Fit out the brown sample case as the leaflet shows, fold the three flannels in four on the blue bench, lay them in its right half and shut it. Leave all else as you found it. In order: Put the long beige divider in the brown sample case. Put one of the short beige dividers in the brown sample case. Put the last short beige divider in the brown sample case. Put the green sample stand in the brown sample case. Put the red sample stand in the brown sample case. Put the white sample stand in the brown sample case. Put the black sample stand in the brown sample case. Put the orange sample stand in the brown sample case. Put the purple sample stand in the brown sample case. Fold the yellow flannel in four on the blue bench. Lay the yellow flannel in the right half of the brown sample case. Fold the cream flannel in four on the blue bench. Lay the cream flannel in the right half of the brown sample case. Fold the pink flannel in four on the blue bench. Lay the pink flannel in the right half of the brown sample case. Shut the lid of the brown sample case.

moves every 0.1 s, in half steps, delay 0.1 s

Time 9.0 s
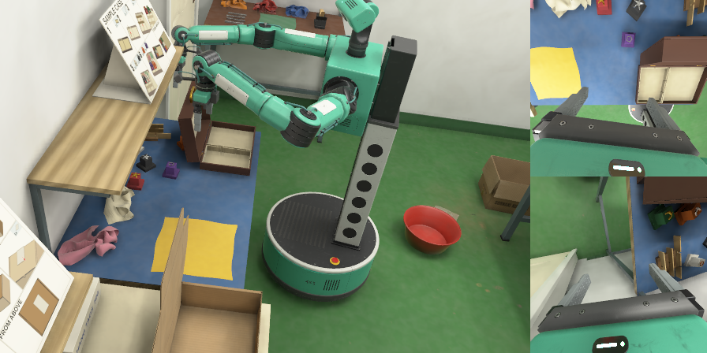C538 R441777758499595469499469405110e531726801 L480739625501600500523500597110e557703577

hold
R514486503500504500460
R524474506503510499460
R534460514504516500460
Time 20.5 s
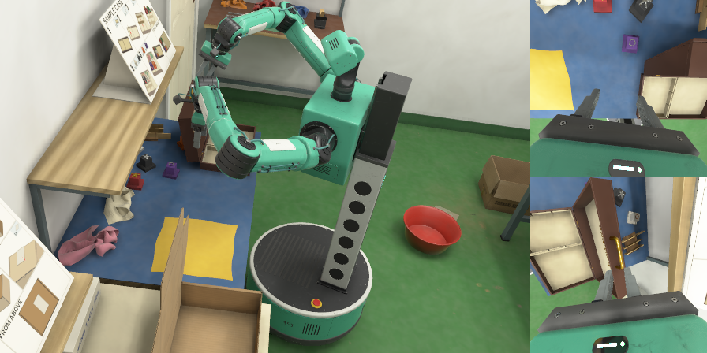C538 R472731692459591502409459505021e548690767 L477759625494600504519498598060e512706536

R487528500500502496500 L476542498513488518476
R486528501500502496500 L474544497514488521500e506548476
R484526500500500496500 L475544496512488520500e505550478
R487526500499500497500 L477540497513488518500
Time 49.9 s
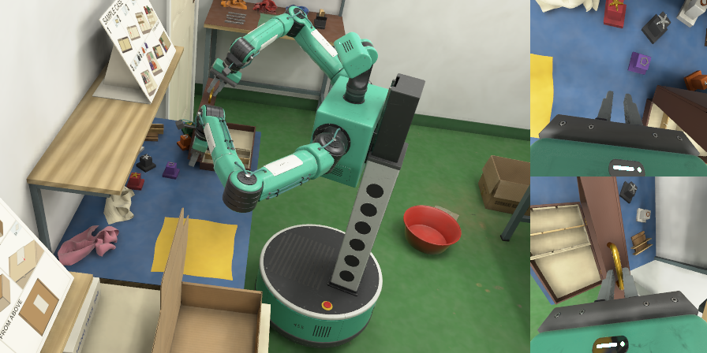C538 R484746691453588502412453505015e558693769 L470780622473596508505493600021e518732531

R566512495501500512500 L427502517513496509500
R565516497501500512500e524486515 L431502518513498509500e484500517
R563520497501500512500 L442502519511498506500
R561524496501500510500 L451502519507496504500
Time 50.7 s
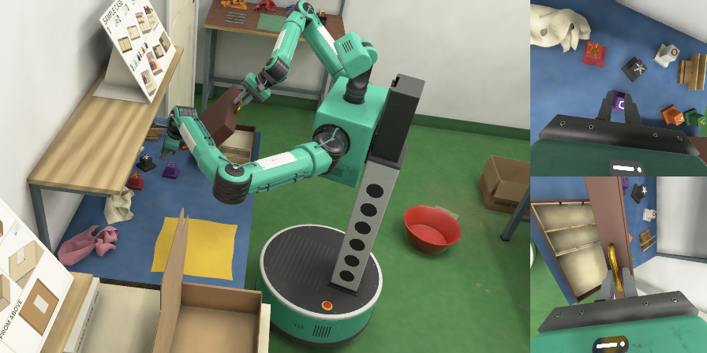C538 R510755689438579504422438504015e566689775 L444783631466592517501482598021e508733540

R534524500501500507500 L487512575495496502500e453486575
R523518499502500505500 L488512577496496503500
R514508499 L489510580497494501500
Re498496499 L490510581496494500500
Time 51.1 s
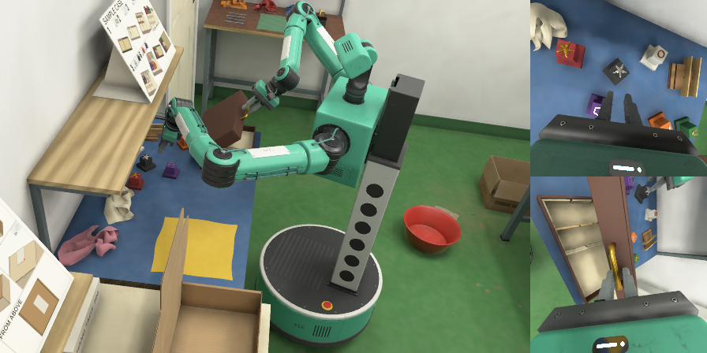C538 R517761689434575504425434504015e565689774 L439786648465593513497485599021e497730559

L489510576496496500500
L487510570497496501500
L486510568496496500500
L486510568496496500500
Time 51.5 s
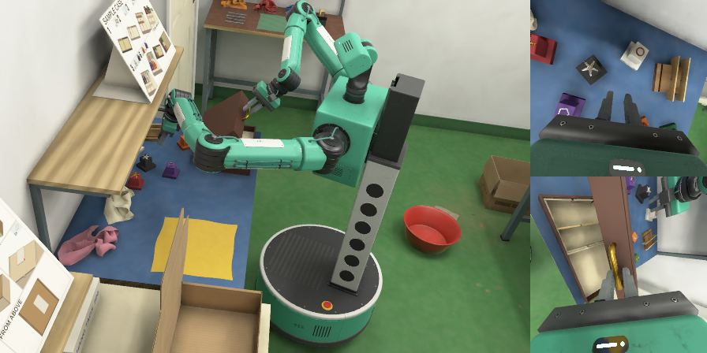C538 R518761689434575504425434504015e565689773 L436789662465593509493488599021e491730572

L486510568496496500500
L486510565493496501500e485500587
L487508566493496501500e488498589
L487508566495496502500e491504588
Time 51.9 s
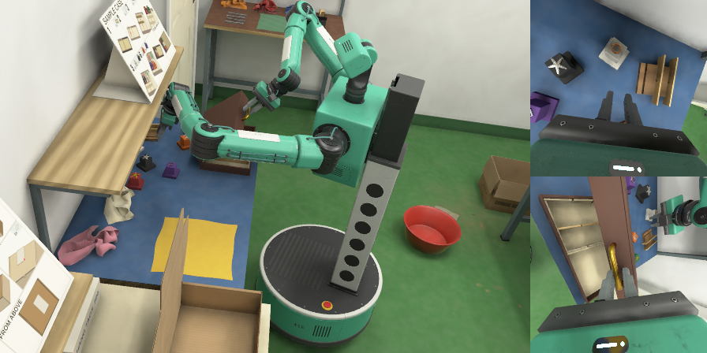C538 R518761689434575504425434504015e565689773 L433792677466594504490492599021e487731589

L487508566496496500500
L488510564494498499500
L491510563496498500500
L492508557496496500500
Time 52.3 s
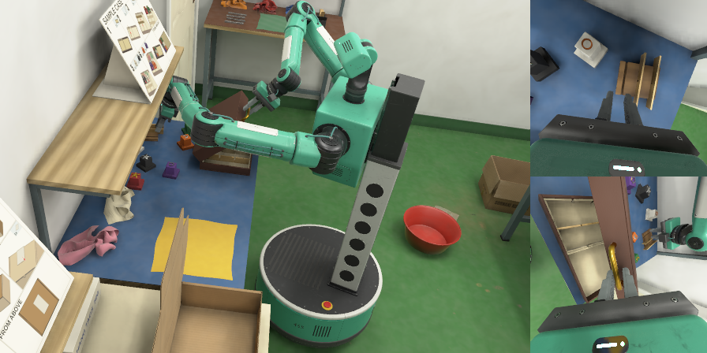C538 R518761689434575504425434504015e565689773 L429795693467594498487498599021e486732612

L492504544
L496502532497498501500
L499500515
L502500505499500502500
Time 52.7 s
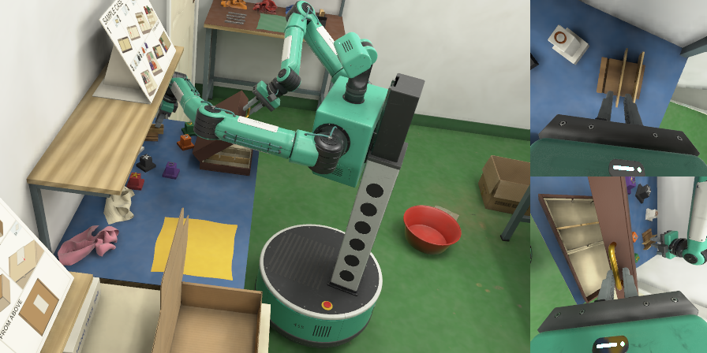C538 R518761689434575504425434504015e565689773 L427796701467594495485500599021e487734621

hold
hold
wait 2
R501500498 L501496498
hold
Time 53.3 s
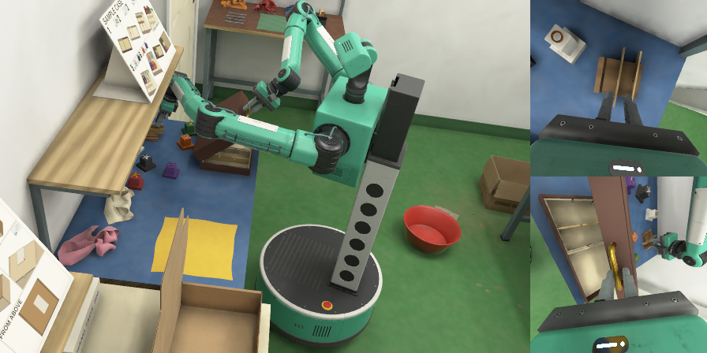C538 R518761689434575504425434504015e565689773 L427796702466594495485500599021e487734622

R501500498
L502498496
hold
hold
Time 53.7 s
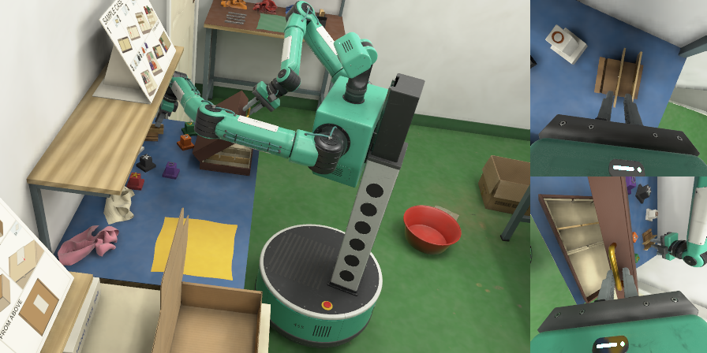C538 R518761689434575504425434504015e565689773 L427796701466594495485500599021e487734621

L500502500
L498508499
L497516496
L497518496
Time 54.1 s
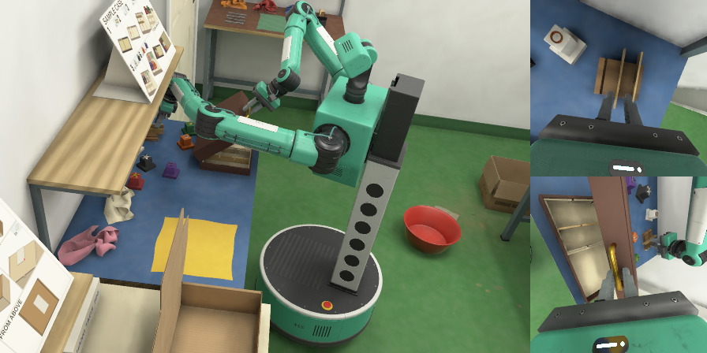C538 R518761689434575504425434504015e565689773 L427798701466594495485500599021e487735621

L496518495500502500500e501510503
L497518496e501508507
L497516496
L499512497
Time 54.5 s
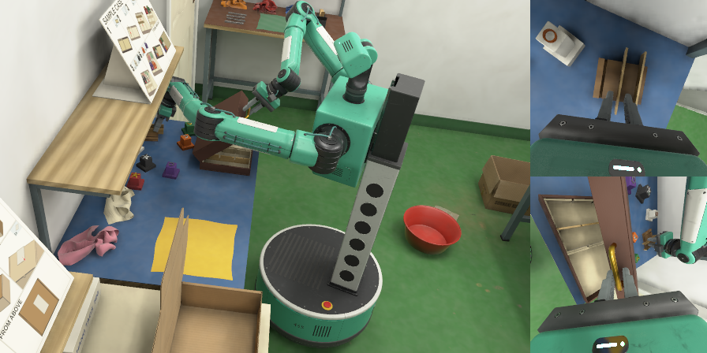C538 R518761689434575504425434504015e565689773 L426802701466594495486500599021e487736622

hold
L501500498
hold
hold
L503498499502500501479
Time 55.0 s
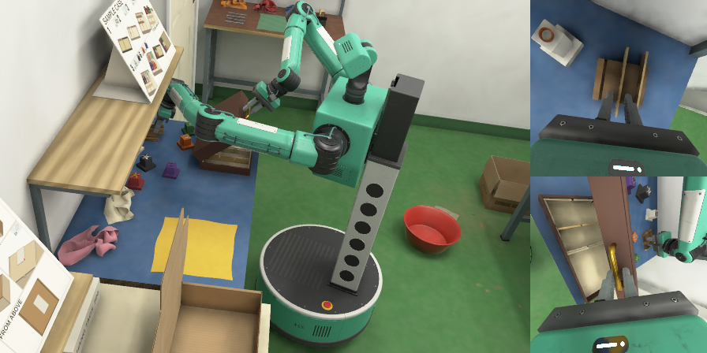C538 R518761689434575504425434504015e565689773 L425803700466594495486500599021e487737622

hold
L503498499500500500500
hold
hold
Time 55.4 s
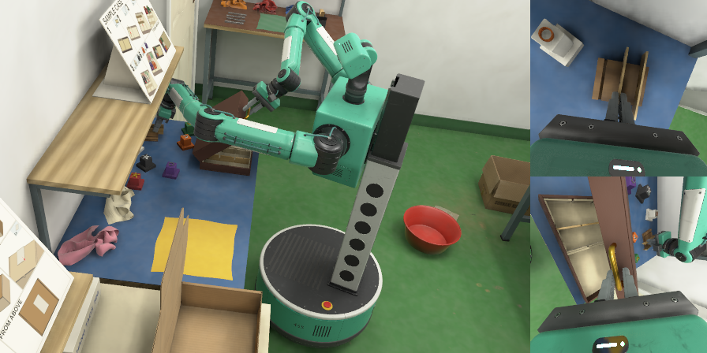C538 R518761689434575504425434504015e565689773 L425803700466594495486500599003e487737621

hold
L503488499
L503478499
L501474498
L501476498
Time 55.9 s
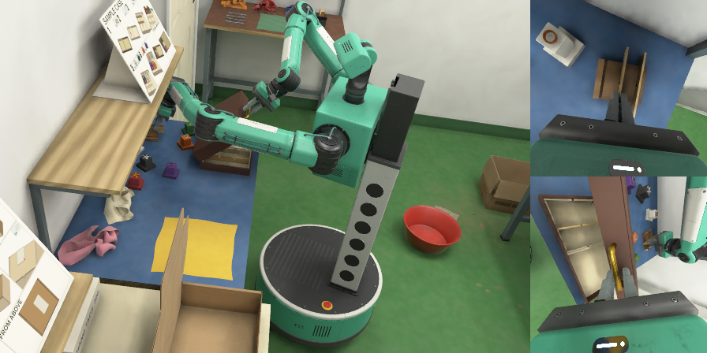C538 R518761689434575504425434504015e565689773 L425800700466594495486500599003e487736621

L500484500
L502492501
hold
hold
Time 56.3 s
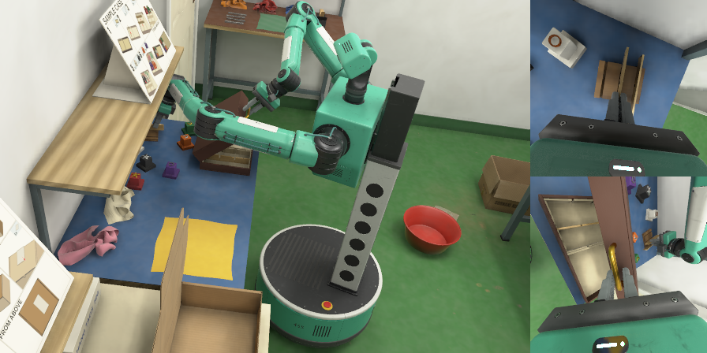C538 R518761689434575504425434504015e565689773 L425798700466594495486500599003e487735621

L508486498504502502500
R501496498499500502500 L518472496507504504500
L525462495512506504500
L527462492514506503500e496482452
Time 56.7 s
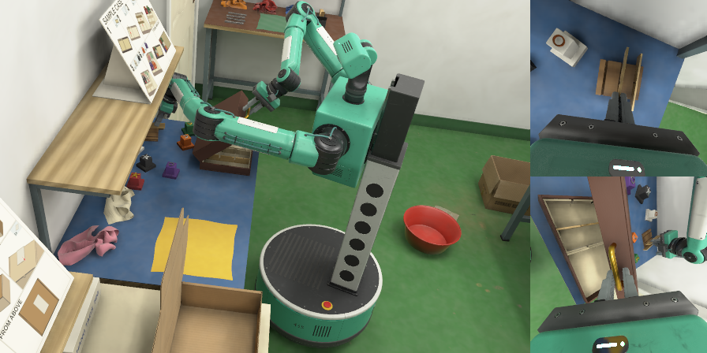C538 R517761689433574504426433504015e565689773 L428795700464593499488496599003e487734618

L525468484517508502500e496486439
L521476473519510503500
L517484455519512503500
L512484440519512503500
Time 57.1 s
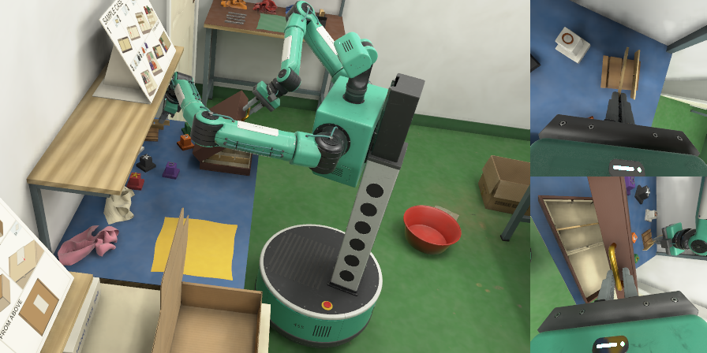C538 R517761689433574503426433504015e565689773 L433788694462591515496482598003e486731599

L509486432519512503500
L507488431517512502500
R502498501 L508490434511510501500e518506416
L509488437504508500500e518500433
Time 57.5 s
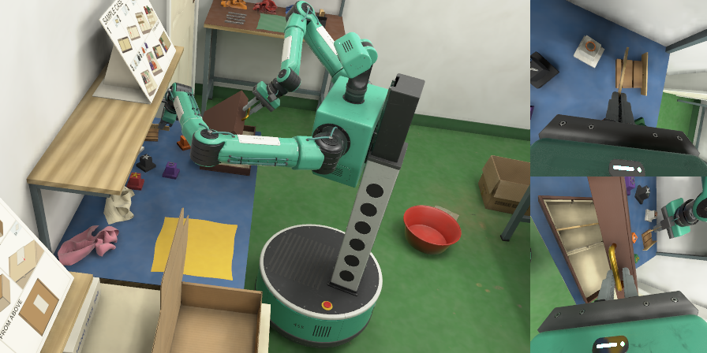C538 R517761689433574504426433504015e565689773 L434786680462588529505470595003e489733577

L510488439501506498500e518502441
L509492437496506498500e518498450
L509492437495506497500
L509490437495504497500
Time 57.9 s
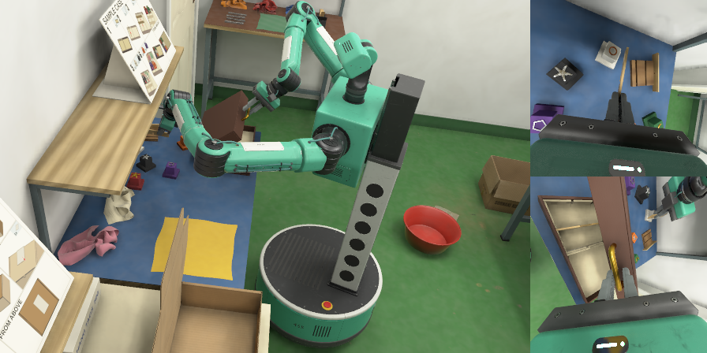C538 R517761689433574504426433504015e565689773 L436785668464588530508471595003e493733568

L509490437496504498500
L511492438496506500500
L513492439496506500500
R502498501 L516490441495506497500
